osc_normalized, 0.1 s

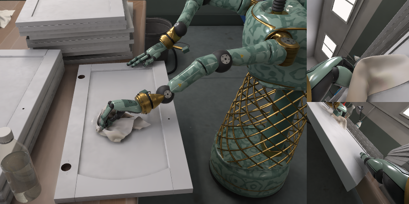R 526 50 -20, 28 15 -95, 84 43 32, 25, tips 47 87 62, 23 120 82, 3 129 86. L 650 425 30, 64 30 -70, -64 -30 -71, 0, tips 11 -33 105, 18 -39 105, 3 -40 106. Camera 505 1092 642, 0 -78 -62, -100 0 0

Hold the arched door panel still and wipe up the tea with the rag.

[0.000, 0.001, 0.000, 0.000, 0.000, 0.000, 0.76, 0.000, 0.000, 0.000, 0.000, 0.009, -0.012, 0.004, 0.007, -0.004, 0.021, -0.048, 0.000, 0.002, 0.000, -0.022, 1.00, 0.000, 0.000, 0.000, 0.000, 0.000, 0.000, 0.000, 0.000, 0.000]
